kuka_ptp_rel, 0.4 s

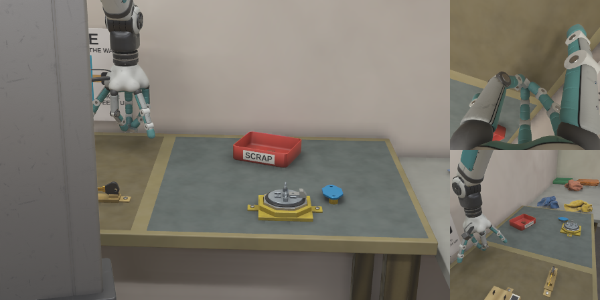R joints 23 58 81 0 41 22, 628 -239 64, 0 0 -100, 71 -70 0, 11, tips 0 -14 147, 98 -32 141, 8 11 147, -8 11 146, -93 -30 144. Torso joints 823. Camera -1098 -96 647, 91 -20 -35, -21 -98 1

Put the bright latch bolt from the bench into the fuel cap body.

PTP_REL {A1 6.82, A2 -6.98, A3 11.56, A4 0.04, A5 -4.86, A6 -12.26}
GRIP(0.0)
SET_index({index_x -7.5, index_y 1.7, index_z 4.1})
SET_little({little_x 0.7, little_y 0.3, little_z -0.6})
